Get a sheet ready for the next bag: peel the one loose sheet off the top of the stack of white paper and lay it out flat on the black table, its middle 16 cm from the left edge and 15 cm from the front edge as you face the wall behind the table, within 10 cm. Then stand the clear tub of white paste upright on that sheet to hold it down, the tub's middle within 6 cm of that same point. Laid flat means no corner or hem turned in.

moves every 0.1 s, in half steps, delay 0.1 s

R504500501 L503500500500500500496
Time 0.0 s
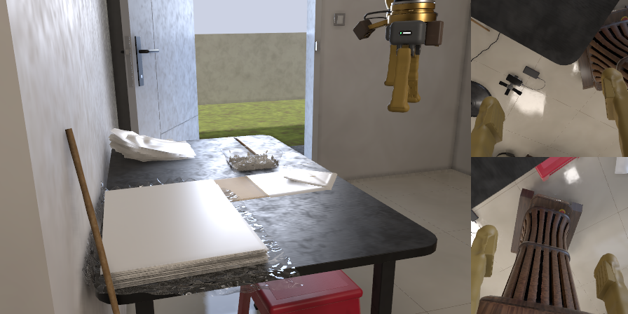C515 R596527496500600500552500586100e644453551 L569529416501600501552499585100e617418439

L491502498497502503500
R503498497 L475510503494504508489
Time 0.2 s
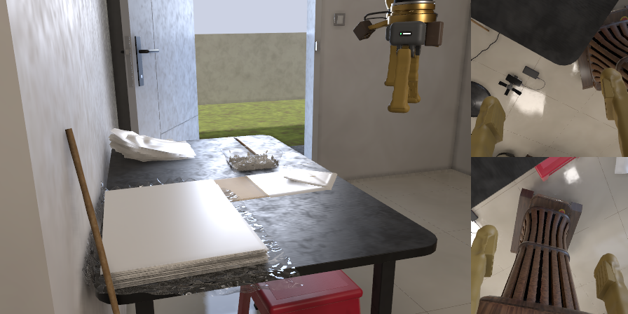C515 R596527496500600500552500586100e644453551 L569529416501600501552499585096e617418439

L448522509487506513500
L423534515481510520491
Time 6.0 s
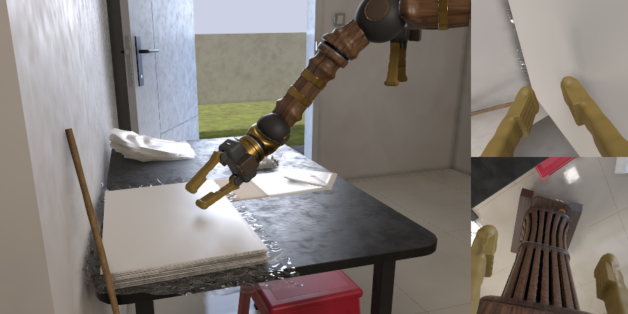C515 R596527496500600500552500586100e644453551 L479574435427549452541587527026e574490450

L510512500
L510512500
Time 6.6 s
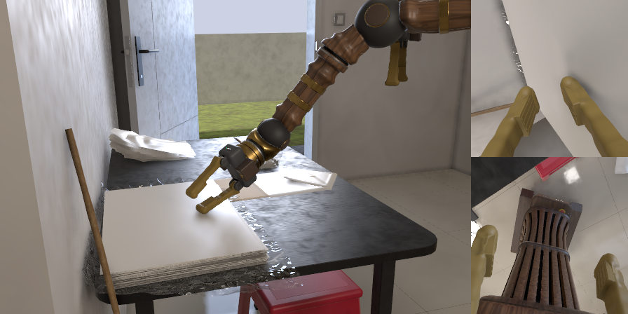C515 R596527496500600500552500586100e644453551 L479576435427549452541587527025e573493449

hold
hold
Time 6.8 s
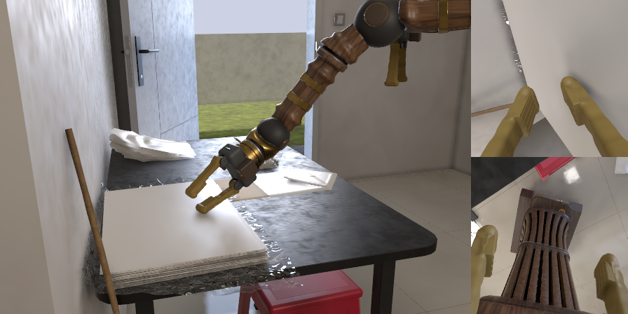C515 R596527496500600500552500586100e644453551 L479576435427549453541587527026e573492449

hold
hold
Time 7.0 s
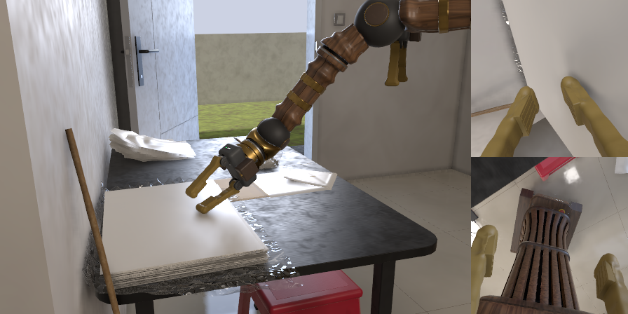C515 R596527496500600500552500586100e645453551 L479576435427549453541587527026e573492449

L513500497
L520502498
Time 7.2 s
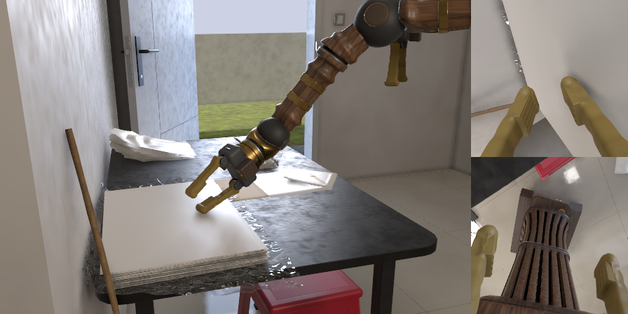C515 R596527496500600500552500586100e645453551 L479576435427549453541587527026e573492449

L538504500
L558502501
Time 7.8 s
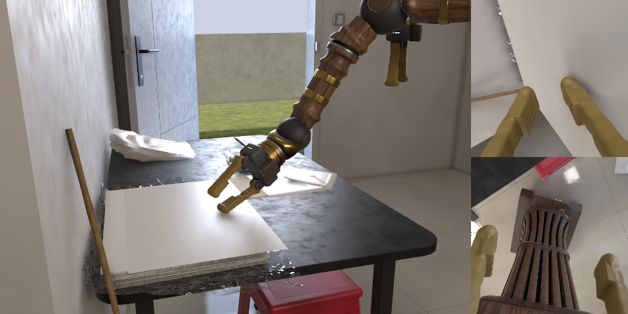C515 R596527496500600500552500586100e644453551 L491576435426549453541587526026e577486456

L555484499e508490512
L587484498e521482528
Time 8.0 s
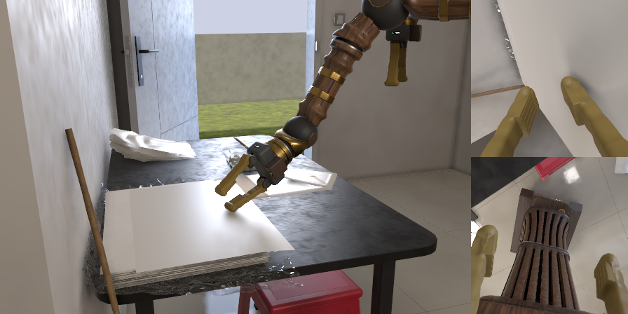C515 R596527496500600500552500586100e644453551 L494575435427549453541587526026e579484458

L614492500e527480533
L617500500e521484522
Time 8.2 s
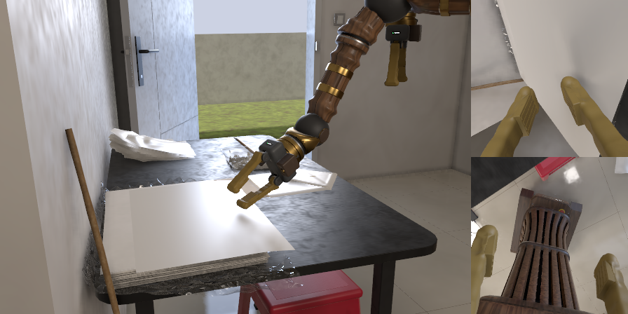C515 R596527496500600500552500586100e644453551 L502574435426549453541587527026e581481461

L592514498e506502508
L561526498e494524498
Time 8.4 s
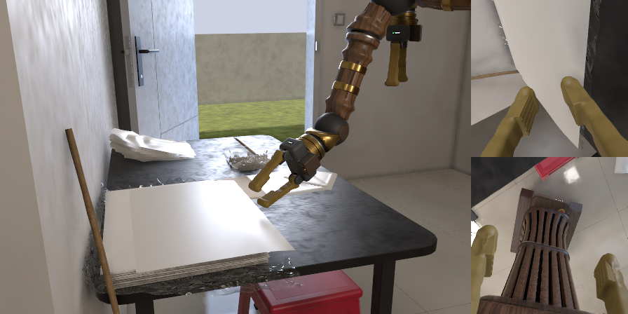C515 R596527496500600500552500586100e644453551 L512574436426549453541587526026e585477464

L528534497e490544497
L510536498e488554495
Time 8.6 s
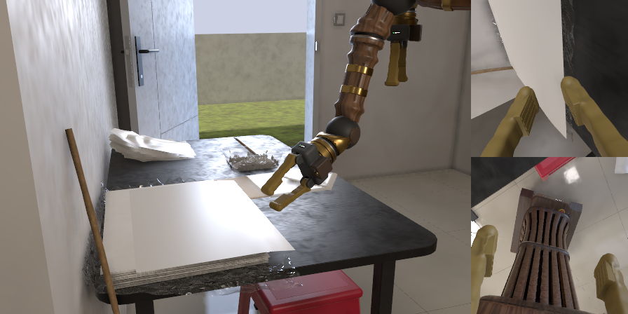C515 R596527496500600500552500586100e644453551 L516577436426549453541587526026e585477465

L503524497e489542494
Le488530490
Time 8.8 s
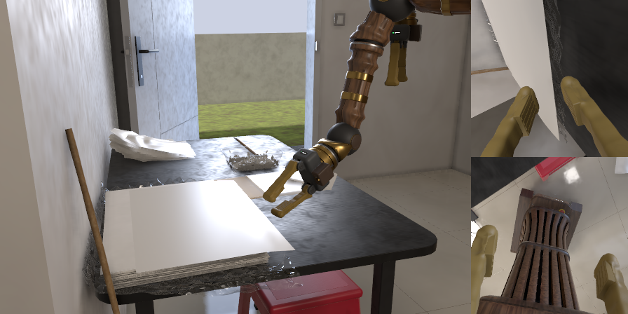C515 R596527496500600500552500586100e644453551 L516580436426549453541587526026e585480465

L503500497
hold
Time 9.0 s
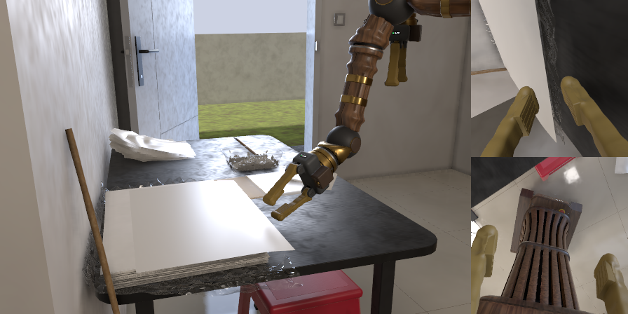C515 R596527496500600500552500586100e645453551 L516581436427549453541587526026e585482465

hold
L491498495
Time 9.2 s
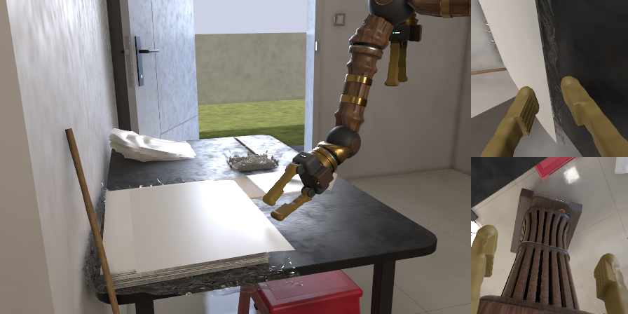C515 R596527496500600500552500586100e645453551 L516581436427549453541587526026e584482465

L478498492
L466498491
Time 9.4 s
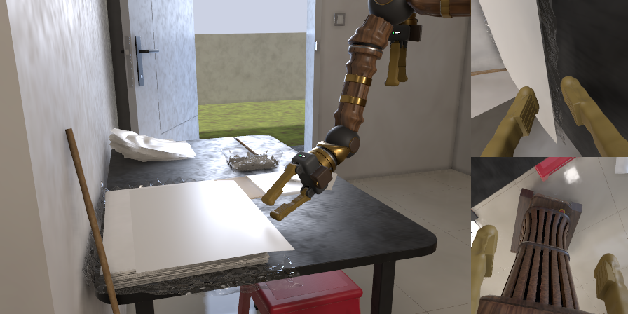C515 R596527496500600500552500586100e645453551 L515581435427549453541587527026e584482465

L464498491
L469498493
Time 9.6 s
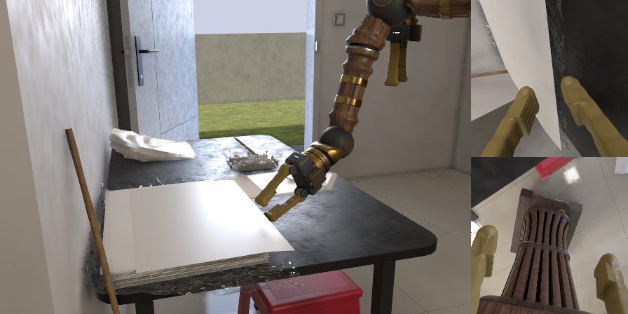C515 R596527496500600500552500586100e645453551 L512581435427549453541587527026e583482463

L475498493500500500474
L485498496
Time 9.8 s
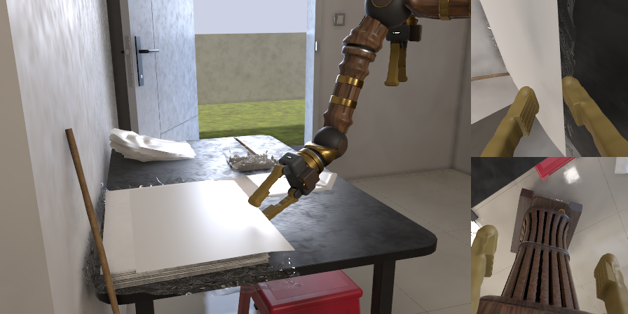C515 R596527496500600500552500586100e645453551 L508581434427549453541587526026e582483462

L494496495
hold
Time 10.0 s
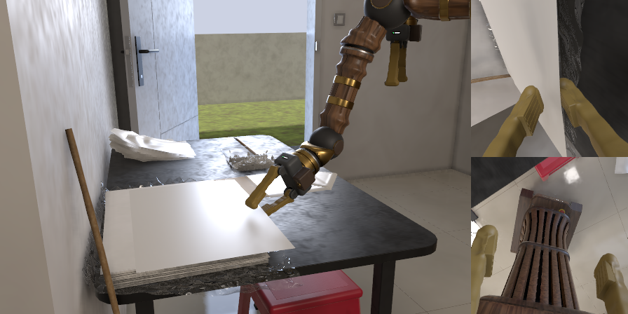C515 R596527496500600500552500586100e645453551 L507581434427549453541587526007e581484461

hold
L504498498
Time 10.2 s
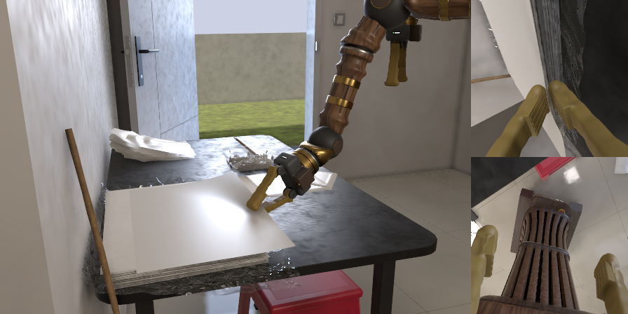C515 R596527496500600500552500586100e645453551 L507581434427549453541587526001e581484461

hold
hold
L507496498
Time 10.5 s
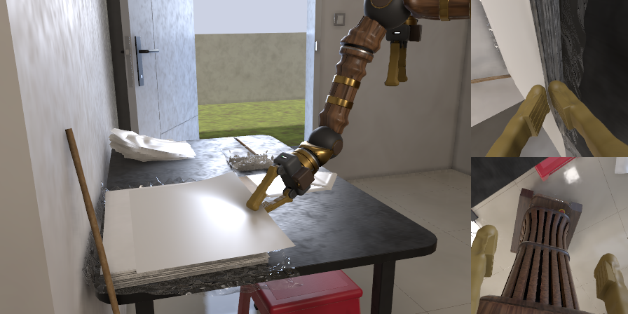C515 R596527496500600500552500586100e645453551 L507581434427549453541587527001e581484461

L517488498
L528476497
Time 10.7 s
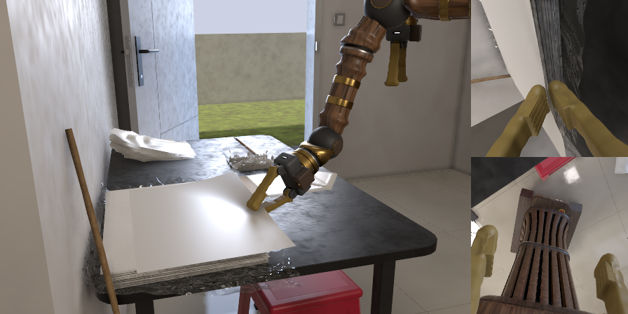C515 R596527496500600500552500586100e645453551 L507581434427549453541587527001e581484461

L538468498
L538468498
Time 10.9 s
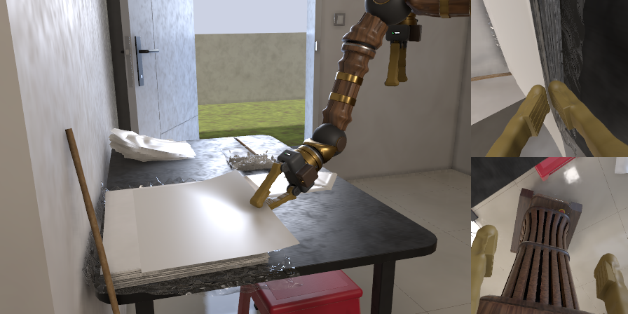C515 R596527496500600500552500586100e645453551 L509579434427549453541587527001e582482462

L527478499
L514488496499500502500
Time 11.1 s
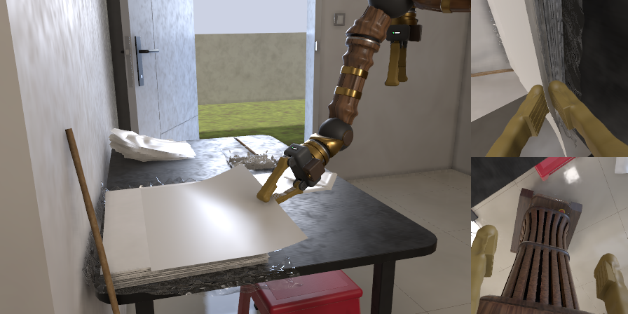C515 R596527496500600500552500586100e645453551 L512576434427549453541587527001e583479463

hold
hold
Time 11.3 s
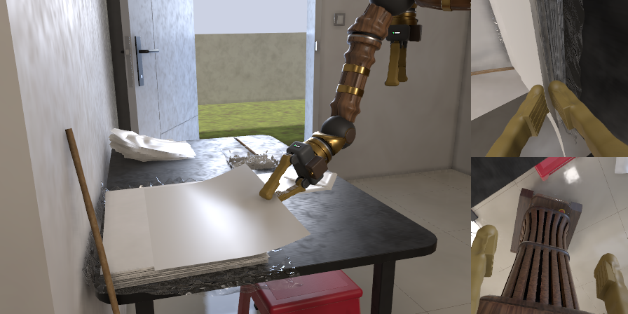C515 R596527496500600500552500586100e645453551 L513576434427549453541587526001e584477464

hold
L504498498
hold
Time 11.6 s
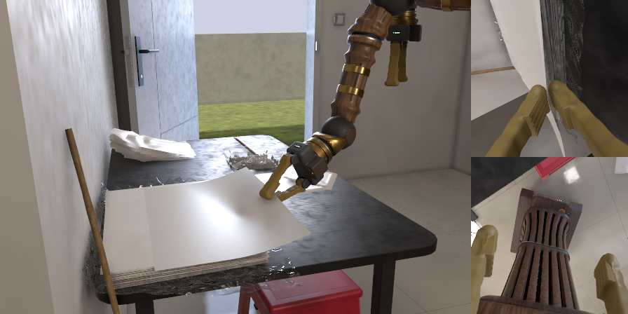C515 R596527496500600500552500586100e645453551 L513576434426549453541587526001e584477464

hold
hold
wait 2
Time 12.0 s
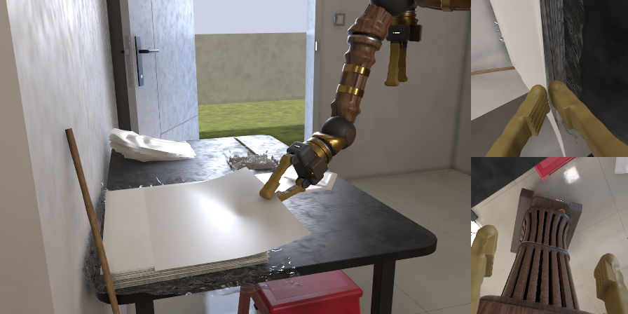C515 R596527496500600500552500586100e645453551 L513576434426549453541587526001e584477464

hold
hold
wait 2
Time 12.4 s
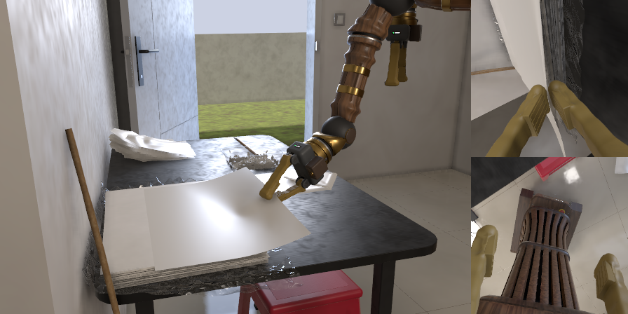C515 R596527496500600500552500586100e645453551 L513576434426549453541587526001e584477464

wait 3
L523498498
L545498498e502508504
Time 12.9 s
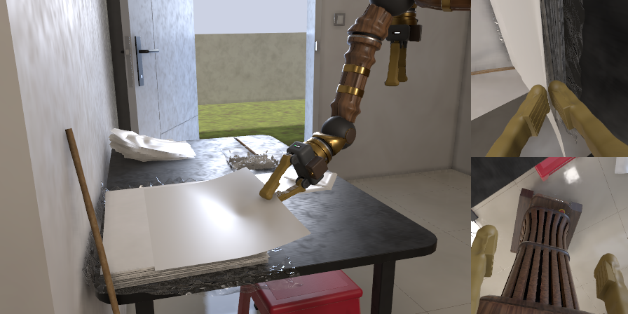C515 R596527496500600500552500586100e645453551 L513576434426549453541587526001e584477464

L577498498e500498500
L598496497e492490488
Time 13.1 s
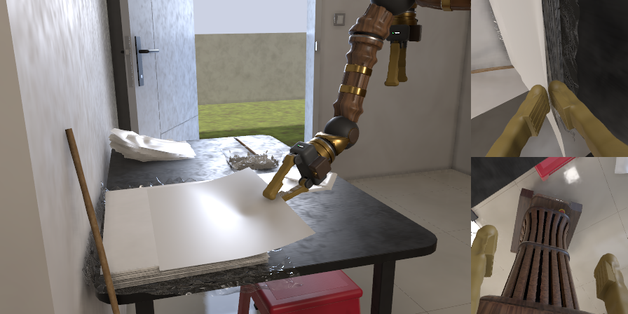C515 R596527496500600500552500586100e645453551 L516576434426549453541587526001e585477465

L615498498e493488489
L621498498e495498493
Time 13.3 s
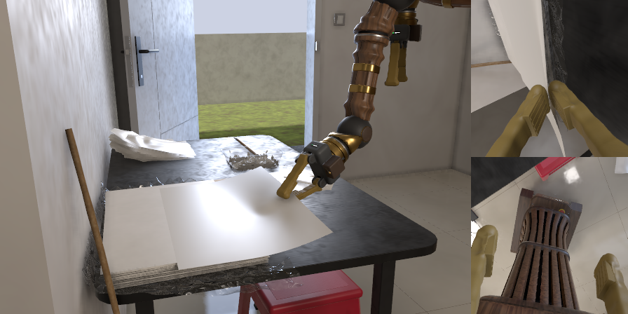C515 R596527496500600500552500586100e644453551 L524575434426549453541587526001e585474464

L624500500e497506497
L622502499500498500500e504514508
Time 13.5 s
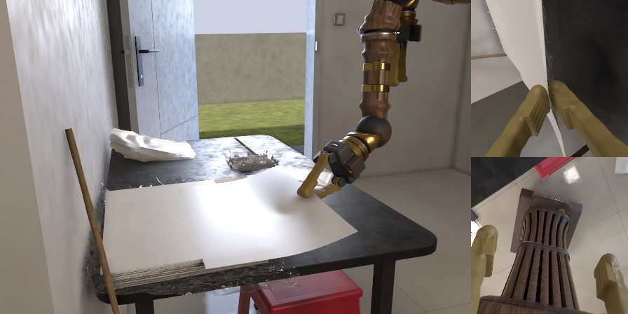C515 R596527496500600500552500586100e644453551 L534575434426549453541587526001e585473464

L617508500e496526502
L607512499e498532506
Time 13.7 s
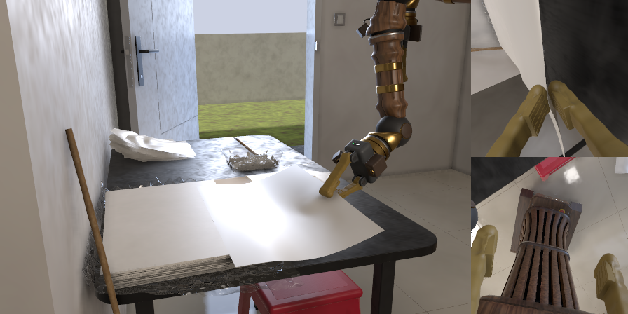C515 R596527496500600500552500586100e645453551 L545575435426549453541587526001e586473464

L597516499e495540503
L587518498e492542501
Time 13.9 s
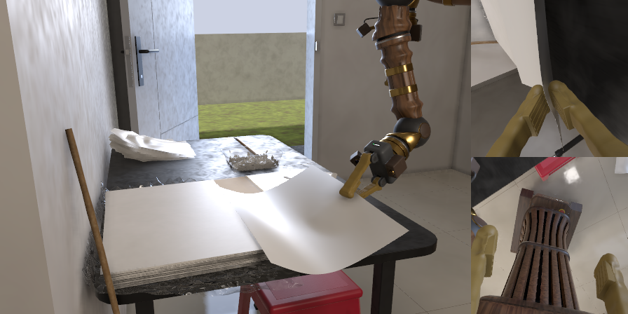C515 R596527496500600500552500586100e644453551 L554576435427549453541587527001e586475465

L582522500e493548502
L578524499e499548507
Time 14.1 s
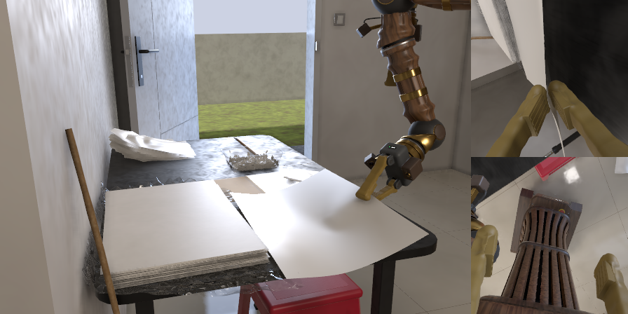C515 R596527496500600500552500586100e644453551 L562578435427549453541587527001e586478466

L565522499e499550502
L552516499e489544488
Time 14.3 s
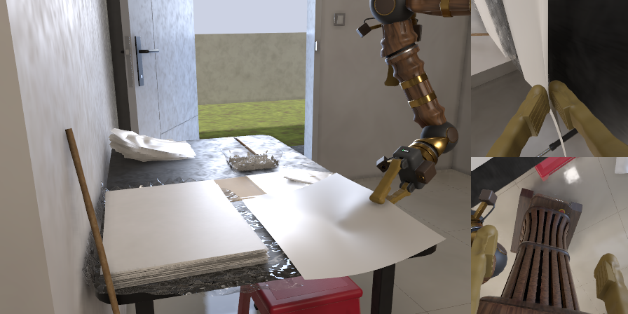C515 R596527496500600500552500586100e644453551 L569580435427549453541587527001e586483467

L533510498e484524485
Le486514486
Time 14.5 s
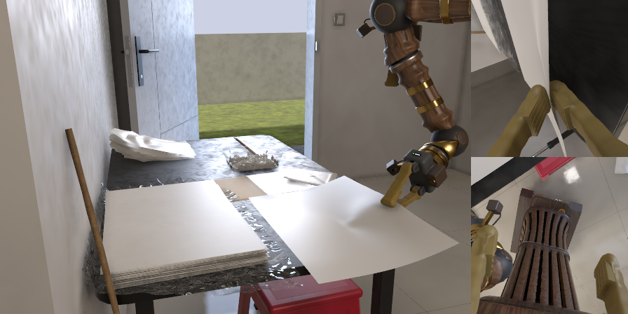C515 R596527496500600500552500586100e644453551 L574582435427549453541587527001e586487467

hold
hold
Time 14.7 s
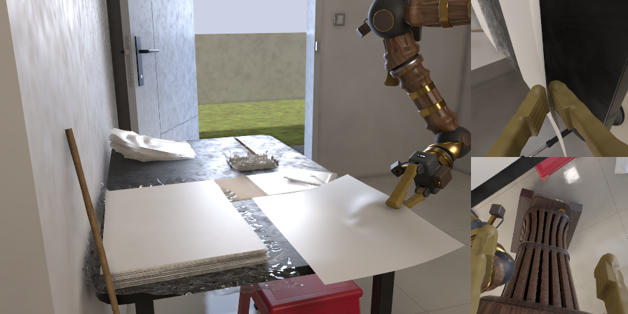C515 R596527496500600500552500586100e644453551 L575582435427549453541587527001e585488466

hold
hold
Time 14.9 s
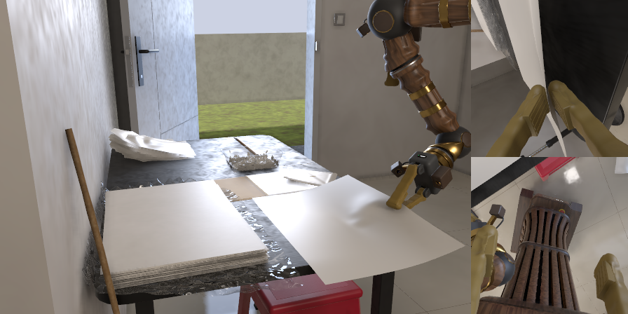C515 R596527496500600500552500586100e644453551 L575583435427549453541587527001e584489465

R514498511 L503498500500500500518
R528498528
